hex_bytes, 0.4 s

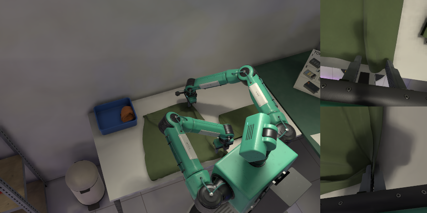R 189 1626 1221, -1 100 0, -36 -1 93, 3. L 361 1601 851, -1 100 0, 94 1 33, 50. Base. Camera 1650, -1 80 60, 100 1 0

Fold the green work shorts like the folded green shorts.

800800800800800800FA981381292F8008008008B3800800800
